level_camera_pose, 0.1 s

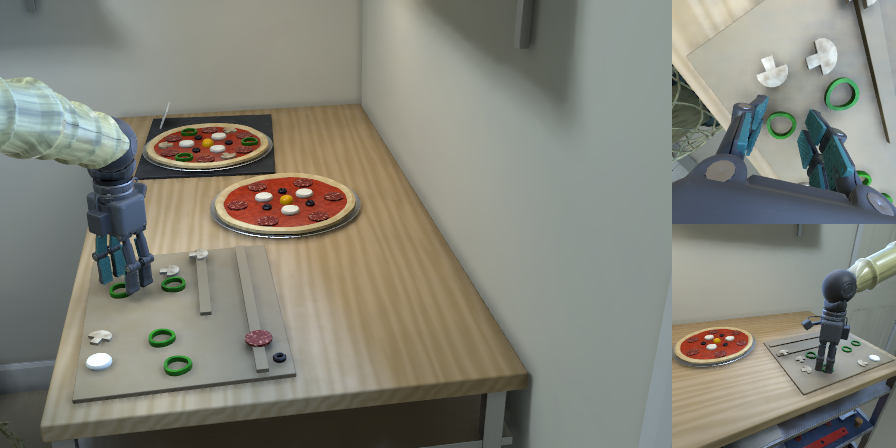R -358 678 1212, 0 100 -1, 83 0 -56, 51. Camera 715, 0 44 90, 100 1 0
R410669553500600499583500444051

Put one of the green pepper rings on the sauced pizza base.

R411671553500600499583500444051
